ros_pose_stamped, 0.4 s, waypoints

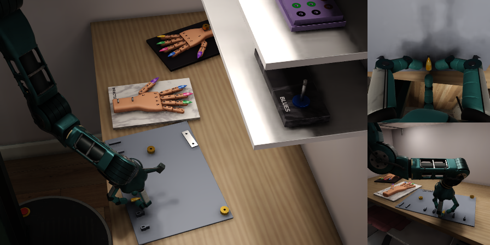R 356 -226 18, 0 0 -100, -36 -93 0, 30, tips 0 -23 136, 20 12 136, -20 12 136. Base. Camera 336 -1238 1389, 12 69 -72, 99 -16 0
pose: {position: {x: 0.3564, y: -0.2263, z: 0.0178}, orientation: {x: 0.983, y: -0.183, z: -0.001, w: 0.001}}
gripper: {position: 0.0299}
thumb: {thumb_x: 0.0000, thumb_y: -0.0232, thumb_z: 0.1364}
index: {index_x: 0.0203, index_y: 0.0117, index_z: 0.1362}
middle: {middle_x: -0.0200, middle_y: 0.0115, middle_z: 0.1362}
base: {forward: 0.0000, left: 0.0000, turn_left: 0.000}

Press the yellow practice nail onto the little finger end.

pose: {position: {x: 0.3566, y: -0.2263, z: 0.0153}, orientation: {x: 0.983, y: -0.183, z: 0.003, w: 0.002}}
gripper: {position: 0.0241}
thumb: {thumb_x: 0.0000, thumb_y: -0.0182, thumb_z: 0.1364}
index: {index_x: 0.0173, index_y: 0.0102, index_z: 0.1362}
middle: {middle_x: -0.0170, middle_y: 0.0100, middle_z: 0.1362}
base: {forward: 0.0002, left: 0.0000, turn_left: 0.000}
